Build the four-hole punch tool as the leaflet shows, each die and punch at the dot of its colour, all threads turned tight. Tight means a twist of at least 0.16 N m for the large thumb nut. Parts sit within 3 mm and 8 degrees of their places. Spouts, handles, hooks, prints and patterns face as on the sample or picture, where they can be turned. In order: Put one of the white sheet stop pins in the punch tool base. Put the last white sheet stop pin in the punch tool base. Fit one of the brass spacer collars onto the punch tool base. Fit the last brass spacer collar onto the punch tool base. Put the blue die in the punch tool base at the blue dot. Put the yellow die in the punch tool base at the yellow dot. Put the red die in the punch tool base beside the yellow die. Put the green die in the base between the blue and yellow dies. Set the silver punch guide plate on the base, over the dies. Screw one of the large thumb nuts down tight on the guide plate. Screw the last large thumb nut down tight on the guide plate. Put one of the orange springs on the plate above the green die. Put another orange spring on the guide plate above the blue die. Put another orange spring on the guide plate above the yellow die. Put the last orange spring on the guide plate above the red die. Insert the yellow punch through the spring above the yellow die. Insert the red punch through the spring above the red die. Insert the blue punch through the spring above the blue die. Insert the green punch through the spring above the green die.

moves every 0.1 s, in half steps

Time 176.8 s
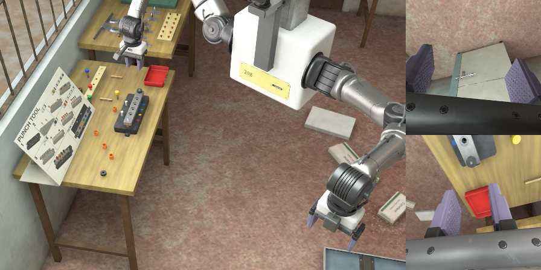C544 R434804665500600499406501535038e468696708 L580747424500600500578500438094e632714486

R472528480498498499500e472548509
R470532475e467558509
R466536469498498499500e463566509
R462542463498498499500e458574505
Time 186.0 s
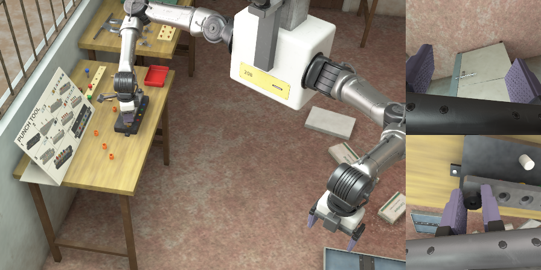C544 R430837622500600500489500599022e439755695 L580747424500600500578500438094e632714486

R500500500498600499500
R500500500498600499500
R500500500500598500500
R500500500500598500500
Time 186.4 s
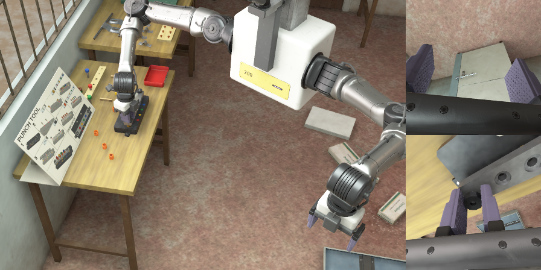C544 R430837622500600500552500586022e439756695 L580746424500600500578500438094e632714486

R500500500500598500500
R500500500500596500500
R499500502500578500500
R499502502500556500510
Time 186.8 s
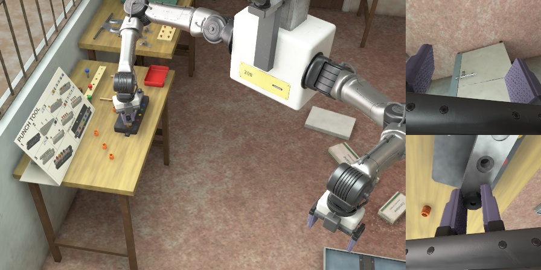C544 R429837622500600500595500530022e440756695 L580746424500600500578500438094e632714486

R501502503500532500500
hold
hold
hold
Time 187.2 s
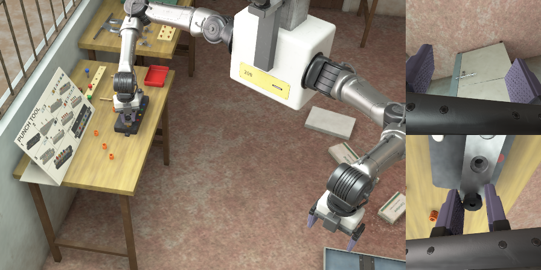C544 R430837622500600500598500521032e440756695 L580747424500600500578500438094e632714486

R500500500
R499498497500496500500
R498498499500476500500
R500500500500454500500
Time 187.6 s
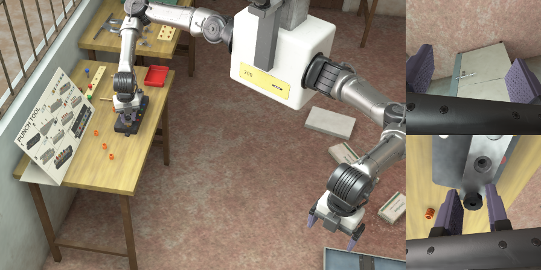C544 R429837622500600500595500533032e440756695 L580747424500600500578500438094e632714486

R499500502500426500500
R500500500500404500500
R500500500500394500500
R500500500500392500500
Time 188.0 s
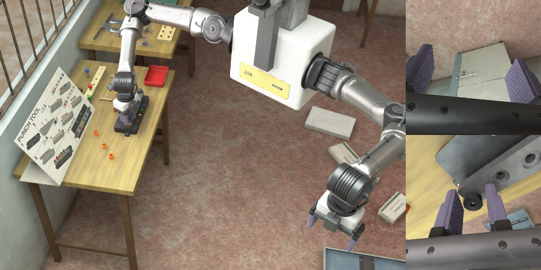C544 R429837622500600500550500586032e440756695 L580747424500600500578500438094e632714486

R500500500500392500500
R500500500500392500500
R500500500500392500500
R500500500500392500500
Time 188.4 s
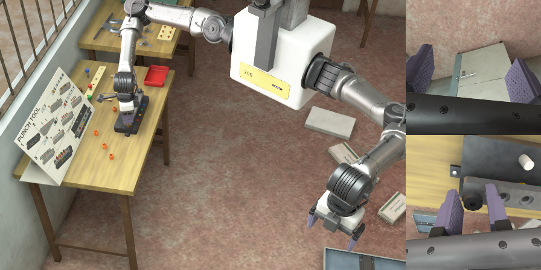C544 R429837622500600501472500596032e440756695 L580747424500600500578500438094e632714486

R500500500500392500500
R500500500500392500500
R500500500500392500500
R500500500500392500500
